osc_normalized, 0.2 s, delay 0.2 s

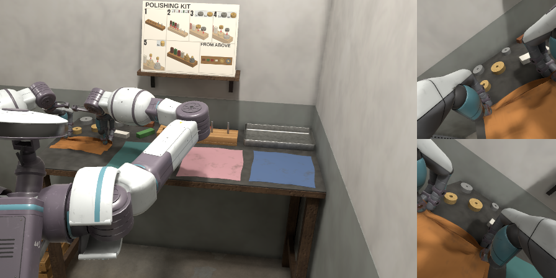R 895 -76 821, 0 0 -100, 98 -20 0, 0, tips 22 37 152, 30 57 152, 7 57 153. L 932 109 832, 0 1 -100, -98 19 0, 0, tips 21 -49 153, 30 -65 155, 5 -65 153. Base. Camera -730 -387 1582, 90 -8 -43, -8 -100 3

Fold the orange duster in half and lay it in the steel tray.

[-0.004, 0.002, 0.006, 0.000, 0.000, 0.000, 1.00, 0.001, 0.006, 0.001, 0.000, 0.000, 0.000, 0.000, 0.000, 0.000, -0.004, 0.000, 0.011, 0.000, 0.000, 0.000, 1.00, 0.000, 0.000, 0.000, 0.000, 0.000, 0.000, 0.000, 0.000, 0.000, 0.000, 0.000, 0.000]
